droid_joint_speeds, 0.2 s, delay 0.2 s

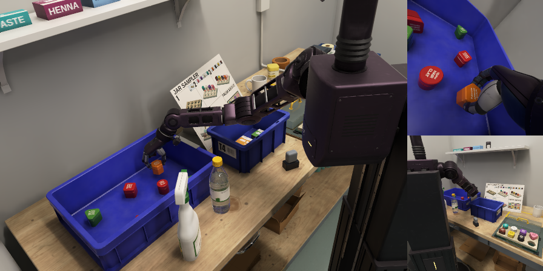R joints 32 33 -19 63 47 -55 -16, 588 -309 68, 0 0 -100, 97 22 0, 36, tips 12 13 104, 20 61 105, 5 61 106, -9 34 53, -18 33 47. Torso joints 867. Base. Camera 327 648 846, 6 -82 -57, -100 -1 -9

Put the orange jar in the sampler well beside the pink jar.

[-0.39, 0.54, 0.41, 1.13, 0.09, -0.47, 0.64, 0.73, 0.000, 0.000, 0.000, 0.000, 0.000, 0.000, 0.000, 0.000, 0.000, 0.000, 0.000, -0.005, -0.001, 0.003, -0.007, 0.000, 0.000, 0.000, 0.00]
